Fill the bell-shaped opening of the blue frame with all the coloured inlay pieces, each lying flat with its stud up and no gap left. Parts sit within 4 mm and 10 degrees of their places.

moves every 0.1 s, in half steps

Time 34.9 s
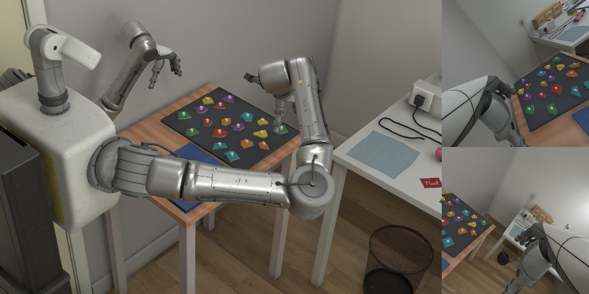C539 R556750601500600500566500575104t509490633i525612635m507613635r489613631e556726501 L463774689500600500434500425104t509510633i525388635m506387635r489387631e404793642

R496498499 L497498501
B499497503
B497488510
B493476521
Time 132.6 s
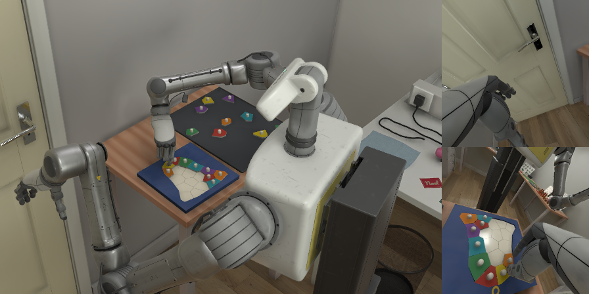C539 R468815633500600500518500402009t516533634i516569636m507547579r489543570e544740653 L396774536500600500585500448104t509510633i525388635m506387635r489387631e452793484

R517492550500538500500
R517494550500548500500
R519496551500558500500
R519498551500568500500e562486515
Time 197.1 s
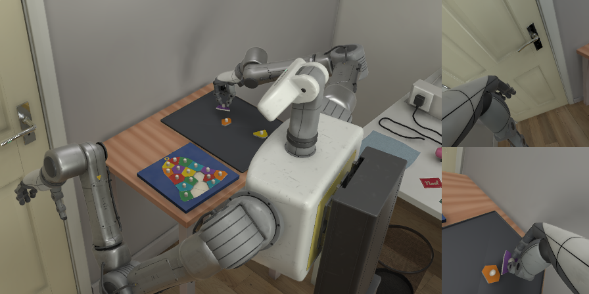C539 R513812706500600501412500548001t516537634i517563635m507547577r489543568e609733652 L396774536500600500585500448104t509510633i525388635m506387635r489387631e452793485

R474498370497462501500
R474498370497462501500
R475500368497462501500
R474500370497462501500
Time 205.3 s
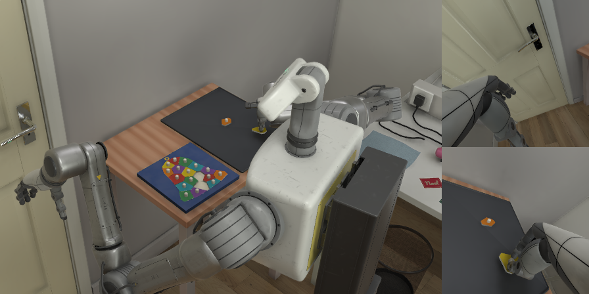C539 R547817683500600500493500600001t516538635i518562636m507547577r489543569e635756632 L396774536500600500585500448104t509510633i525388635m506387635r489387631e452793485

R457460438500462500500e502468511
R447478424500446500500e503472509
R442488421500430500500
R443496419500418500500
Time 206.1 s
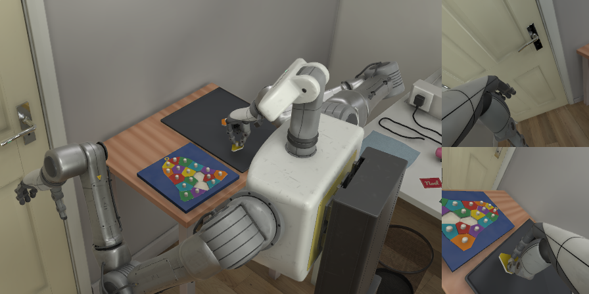C539 R523812651501600501409501541000t516538635i518562636m507547577r489543569e633739639 L396774536500600500585500448104t509510633i525388635m506387635r489387631e452793485

R442496418498410503500
R443496419496412502500
R444496422497412501500
R441496422499412502500
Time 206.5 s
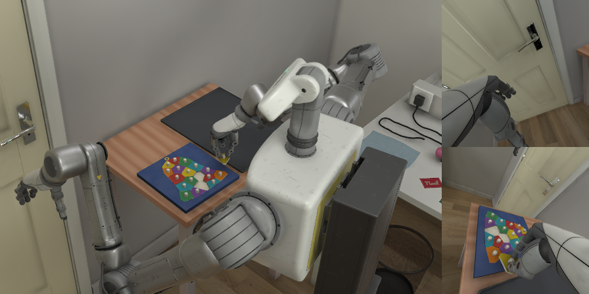C539 R512812635501600501402501480000t516538635i518562636m507547577r489543569e619730648 L396774536500600500585500448104t509510633i525388635m506387635r489387631e452793485

R439498421499414502500
R442500418497420501500
R443504419497432501500
R451514429497448501500
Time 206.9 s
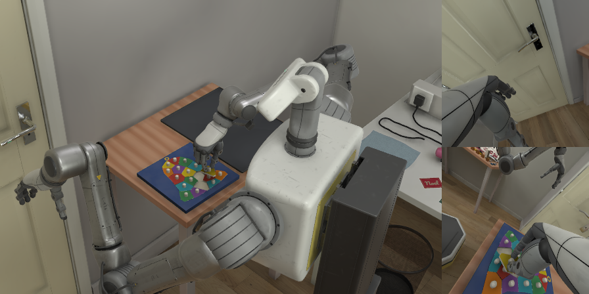C539 R500813619500600500426500433000t516538635i518562636m507547577r489543569e601735655 L396774536500600500585500448104t509510633i525388635m506387635r489387631e452793485

R462526446498464499500
R477532466500480500500
R491530484500492500500
R499520494
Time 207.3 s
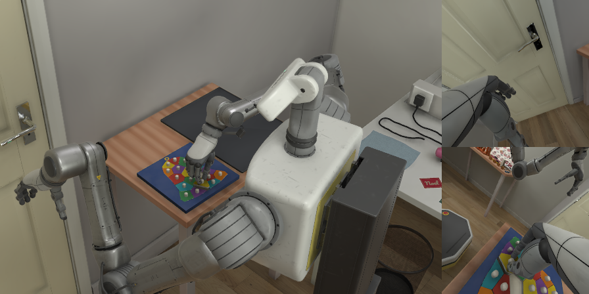C539 R496820614500600500435500424000t516538635i518562636m507547577r489543569e591744655 L396774536500600500585500448104t509510633i525388635m506387635r489387631e452793485

R501508498
hold
hold
R499500497
R499502497
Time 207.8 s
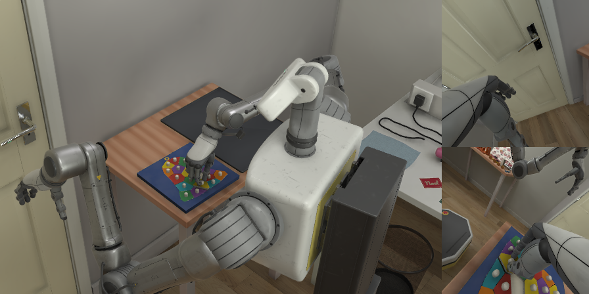C539 R495821614500600500435500424000t516538635i518562636m507547577r489543569e591745655 L396774536500600500585500448104t509510633i525388635m506387635r489387631e452793485

R501506498
R501506498
R501506498500502500500
R499504497
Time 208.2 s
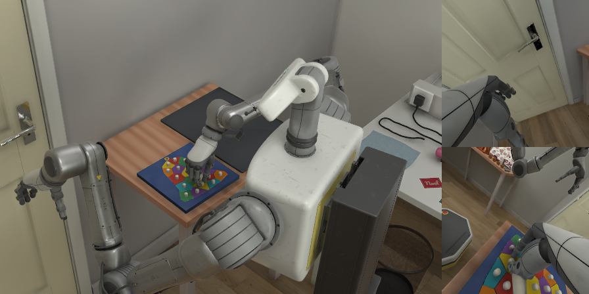C539 R495822614500600500434500425000t516538635i518562636m507547577r489543569e591746655 L396774536500600500585500448104t509510633i525388635m506387635r489387631e452793485

R501502496500502500500
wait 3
Rt500502499i500498499
Rt500499500i500499500
Ri500501500
hold
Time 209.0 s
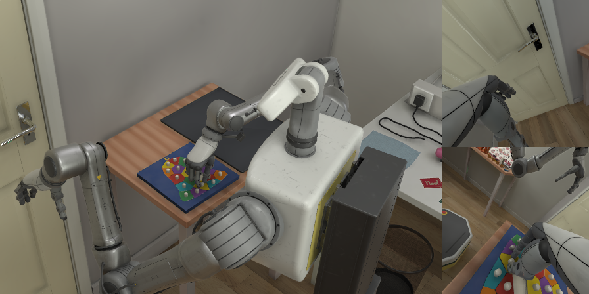C539 R495823613500600500434500425002t516537635i517563636m507547577r489543569e591747655 L396774536500600500585500448104t509510633i525388635m506387635r489387631e452793485

R501496498t500499500i500502500
R501494498
R499482497t499495500i499505500
R502470501500502500500t499496500m500500501r500500501
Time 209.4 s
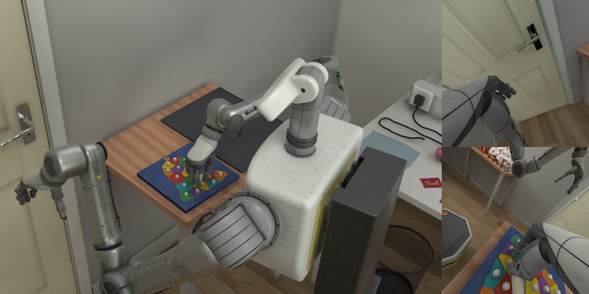C539 R495820614500600500434500425007t516534635i517567636m507547577r489543569e591746655 L396774536500600500585500448104t509510633i525388635m506387635r489387631e452793485

R507462522500508500500t500498500m500500502r500500502
R515464550500514500500m500500502
R522474582500526500500m500500502
R527486607500540500500r500500501
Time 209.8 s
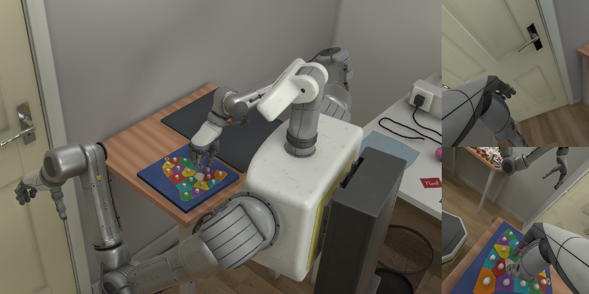C539 R499814626500600500424500435009t516533635i517569636m507547580r489543571e597737655 L396774536500600500585500448104t509510633i525388635m506387635r489387631e452793485

R530492621500552500500
R531496624503556499500i500500499
R531498626503560499500
R531500626502560501500
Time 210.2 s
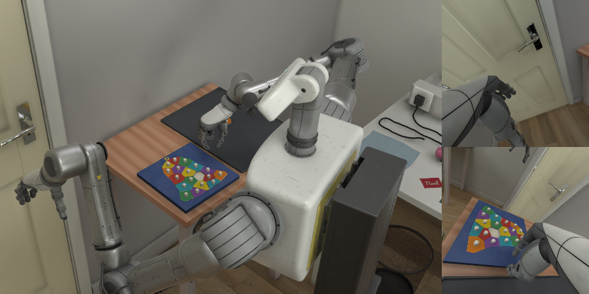C539 R505814653500600499404500471009t516533635i517568635m507547580r489543571e607728653 L396774536500600500585500448104t509510633i525388635m506387635r489387631e452793485

R531498626502560501500
R532498625503560499500
R532498625503562499500
R531498624502560501500
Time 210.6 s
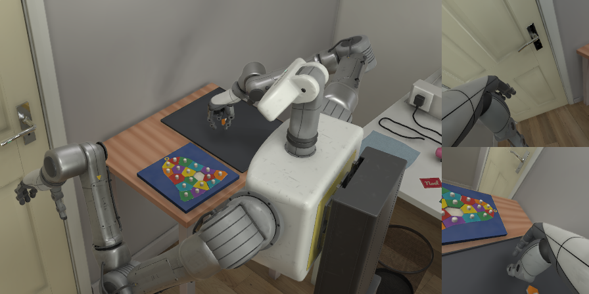C539 R511814679500600499401500514009t516533635i517568635m507547580r489543571e612726652 L396774536500600500585500448104t509510633i525388635m506387635r489387631e452793485

R528502613502556501500
R525506600503548499500
R521514581503536499500
R514518562503524499500
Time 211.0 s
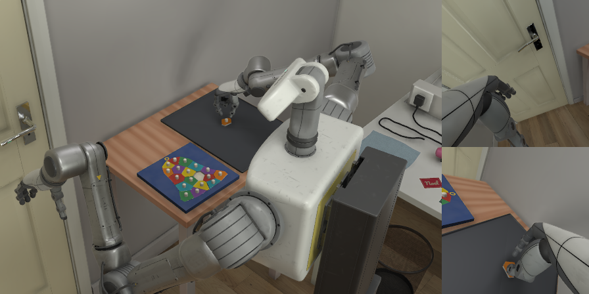C539 R516816699500600499410500543009t516533635i517568635m507547580r489543571e612730651 L396774536500600500585500448104t509510633i525388635m506387635r489387631e452793485

R510522535503512499500
R504522515
hold
R499502497
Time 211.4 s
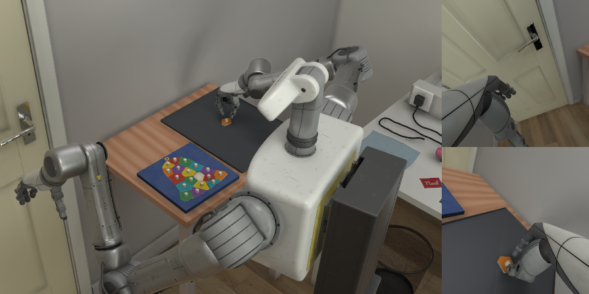C539 R517820703500600500411500546009t516533635i517568635m507547580r489543571e610734652 L396774536500600500585500448104t509510633i525388635m506387635r489387631e452793485

hold
hold
R499502497
R499508497
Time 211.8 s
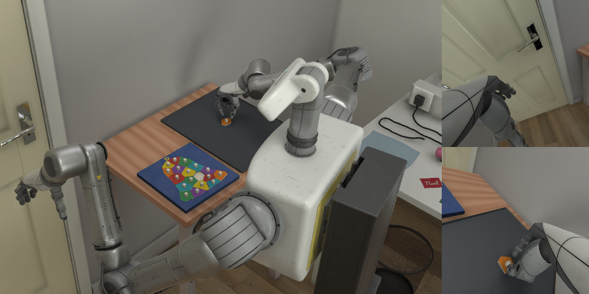C539 R517820703500600500411500545009t516533635i517568635m507547580r489543571e610735652 L396774536500600500585500448104t509510633i525388635m506387635r489387631e452793485

R499512497
R501514498
R501512498
R502510497
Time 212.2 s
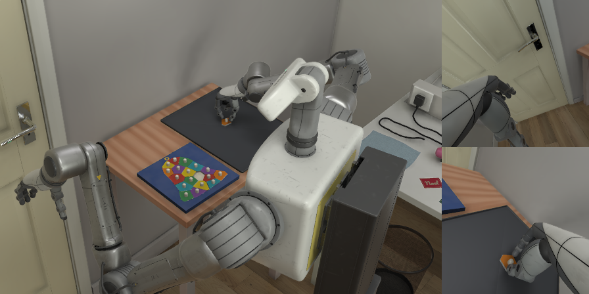C539 R517823703500600500411500545009t516533635i517568635m507547580r489543571e610737651 L396774536500600500585500448104t509510633i525388635m506387635r489387631e452793485

hold
hold
hold
R499498497t501504500i500498501
Rt501506500i500496501
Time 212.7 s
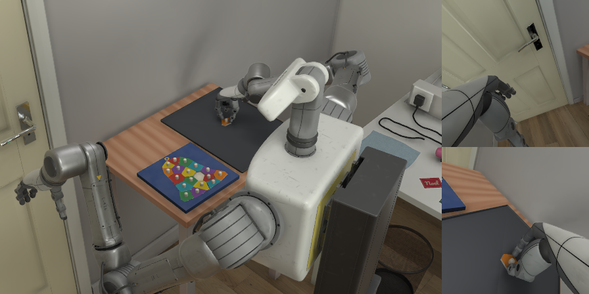C539 R517824703500600500411500545007t516535635i517568636m507547580r489543571e610738651 L396774536500600500585500448104t509510633i525388635m506387635r489387631e452793485

Rt501506500i500495500
Rt501506500i501493500
Rt500501499i501492499
Rt500500499i501492499
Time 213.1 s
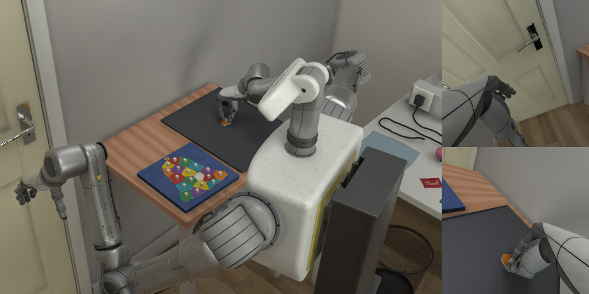C539 R517824703500600500411500545002t516537635i517562636m507547580r489543571e610738651 L396774536500600500585500448104t509510633i525388635m506387635r489387631e452793485

Rt501506498i501495498m500500499r500500499
Ri500497499m500500498r500500498
R502492497t501507499m500500497r500500497
R502480497
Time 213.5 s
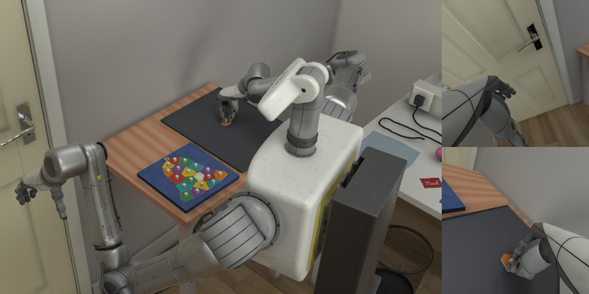C539 R517823703500600500411500545000t516538635i517563636m507547578r489543569e610737651 L396774536500600500585500448104t509510633i525388635m506387635r489387631e452793485

R498462489
R492446476500496500500
R487446448500490500500
R478458418500482500500
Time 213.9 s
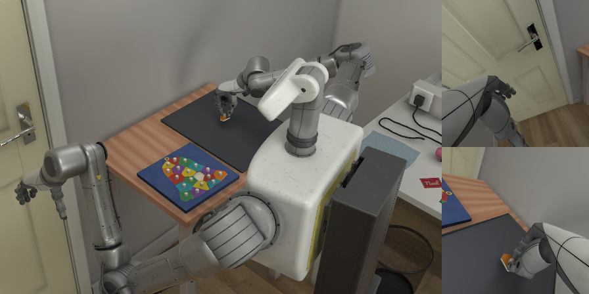C539 R515814696500600500409500541000t516538635i517563636m507547577r489543568e612731651 L396774536500600500585500448104t509510633i525388635m506387635r489387631e452793485

R470476394500476500500
R465488383498472499500
R463496375498468499500
R463500375497466501500
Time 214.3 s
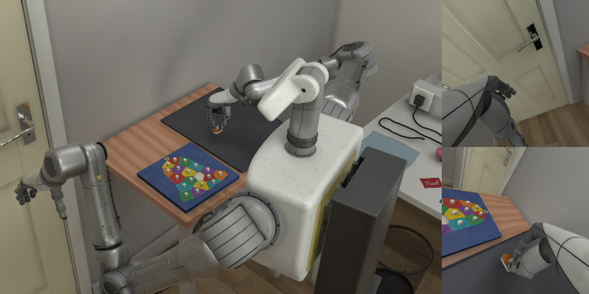C539 R507812672500600501402500522000t516538635i517563636m507547577r489543568e613730651 L396774536500600500585500448104t509510633i525388635m506387635r489387631e452793485

R465500376499468502500
R463498375499468502500
R463498375498466499500e473528508
R464500377498466499500e463534509
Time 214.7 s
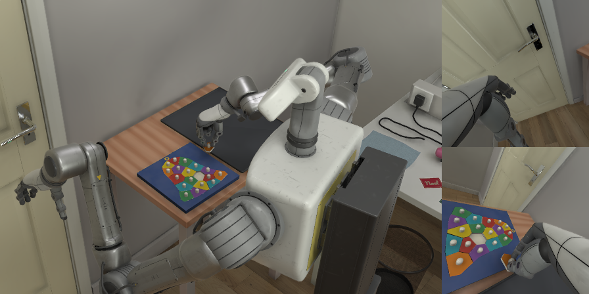C539 R500812647500600501400500498000t516538635i517563636m507547577r489543568e610735651 L396774536500600500585500448104t509510633i525388635m506387635r489387631e452793485

R465504386498468499500e461542508
R469508398497472501500e462550503
R476516417499478502500e466548501
R484526441499486502500
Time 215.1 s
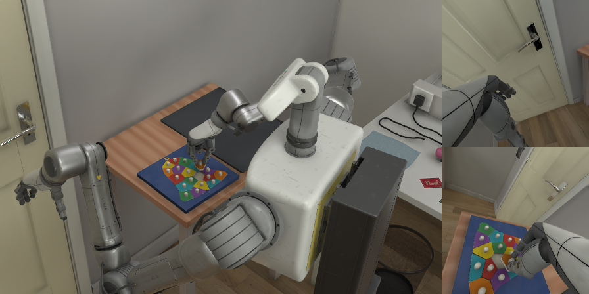C539 R494815628500600500402500481000t516538635i517563636m507547577r489543568e603744652 L396774536500600500585500448104t509510633i525388635m506387635r489387631e452793485

R493534464500492500500
R497530483
R500520493
R501508498
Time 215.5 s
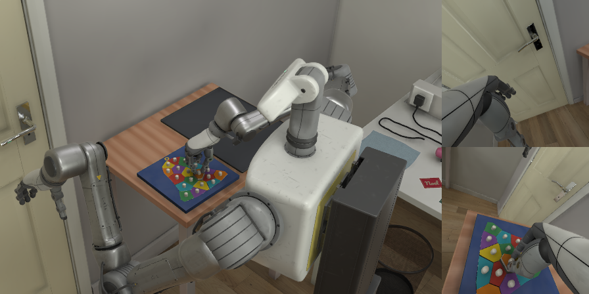C539 R493820625500600500402500478000t516538635i517563636m507547577r489543568e601751651 L396774536500600500585500448104t509510633i525388635m506387635r489387631e452793485

hold
hold
R501498498500494500500
R503500499500490500500
R501504498500492500500
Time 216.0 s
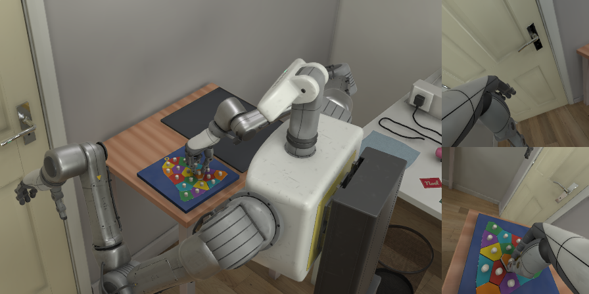C539 R493821625500600500403500475000t516538635i517563636m507547577r489543568e601750652 L396774536500600500585500448104t509510633i525388635m506387635r489387631e452793485

R502506497
R502506497500500500500
R501504498500502500500
R501502498
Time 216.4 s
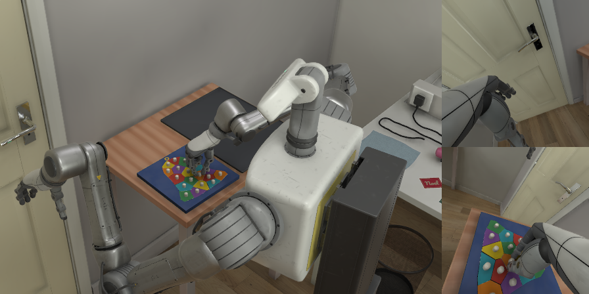C539 R494822625500600500403500474000t516538635i517563636m507547577r489543568e601750651 L396774536500600500585500448104t509510633i525388635m506387635r489387631e452793485

R501500498500502500500
R502500497
hold
hold
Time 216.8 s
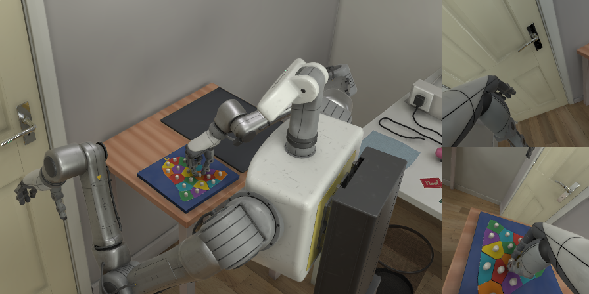C539 R494823625500600500403500475000t516538635i517563636m507547577r489543568e601751651 L396774536500600500585500448104t509510633i525388635m506387635r489387631e452793485

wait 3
R502500497
hold
hold
Rt500503499i500497499m500500499
R501498498t500501500i500499500m500500499
Rt500499500i500501500m500500501
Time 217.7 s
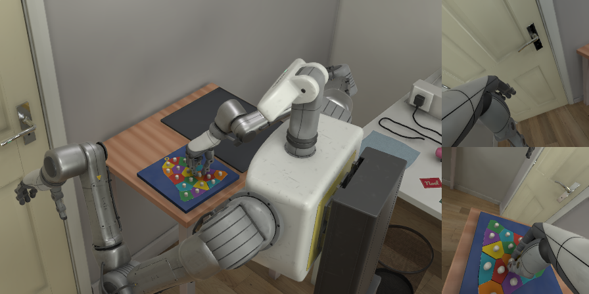C539 R494823625500600500403500475001t516538635i517563636m507547577r489543568e601751651 L396774536500600500585500448104t509510633i525388635m506387635r489387631e452793485

Rm500500501
Rt500499500i500501500
R501496498t500499500i500502500
R499482497t499496500i499505500
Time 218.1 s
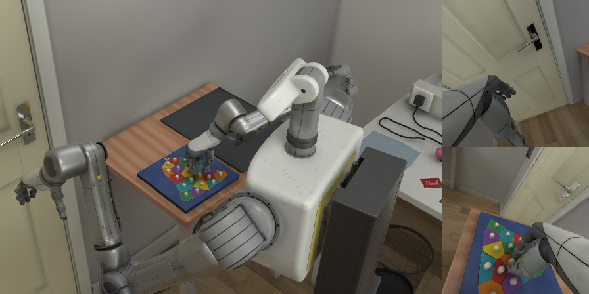C539 R494822625500600500403500475004t516536635i517565636m507547578r489543568e601750651 L396774536500600500585500448104t509510633i525388635m506387635r489387631e452793485

R499466497t499494499i499507499m500500501r500500501
R501442498t499497499i499504499m500500502r500500502
R501420503i500501499r500500502
R498398518r500500502
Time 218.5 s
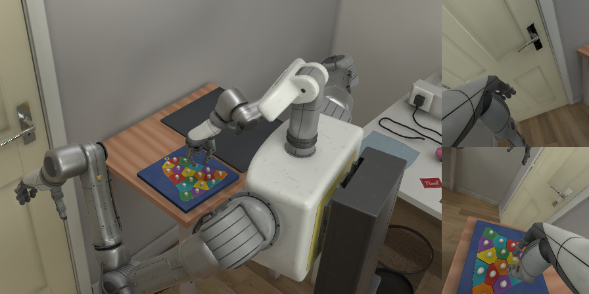C539 R494809626500600500403500475010t516532634i516569635m507547580r489543570e602743653 L396774536500600500585500448104t509510633i525388635m506387635r489387631e452793485

R498392535
R498414561
R495446580
R493474582
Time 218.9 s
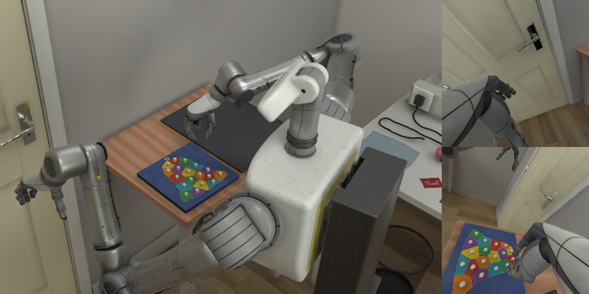C539 R493794640500600500403500475009t516532634i516569635m507547580r489543571e602726655 L396774536500600500585500448104t509510633i525388635m506387635r489387631e452793485

R496490572
R497498551
R498498532m499500501
R500498514
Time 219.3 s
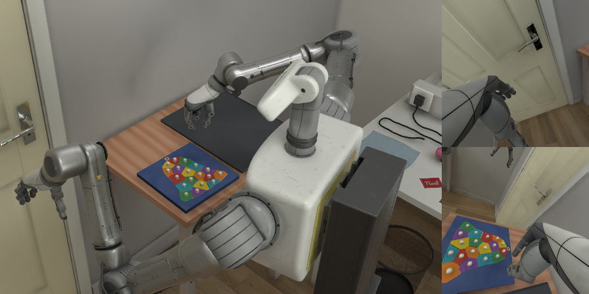C539 R492794650500600499403500475009t516532634i516569635m507547580r489543571e602723655 L396774536500600500585500448104t509510633i525388635m506387635r489387631e452793485

hold
hold
hold
hold
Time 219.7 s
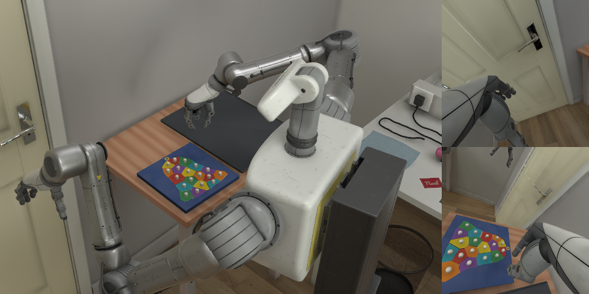C539 R492794650500600500403500475009t516532634i517569635m506547580r489543571e602723655 L396774536500600500585500448104t509510633i525388635m506387635r489387631e452793485

hold
hold
hold
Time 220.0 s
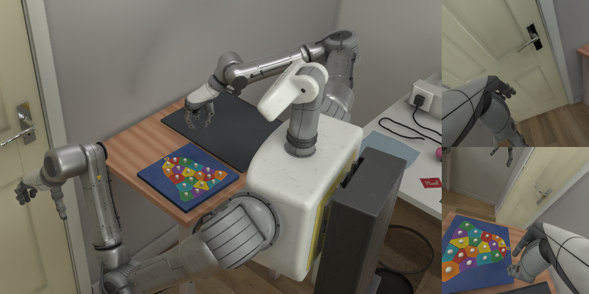C539 R492794650500600500403500475009t516532634i517569635m506547580r489543571e602723655 L396774536500600500585500448104t509510633i525388635m506387635r489387631e452793485

hold
hold
hold
hold
hold
hold
hold
hold
hold
hold
hold
hold
hold
hold
hold
hold
hold
hold
hold
hold
hold
hold
hold
hold
hold
hold
hold
hold
hold
hold
hold
hold
hold
hold
hold
hold
hold
Ri501500500
hold
hold
Ri499500500
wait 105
done
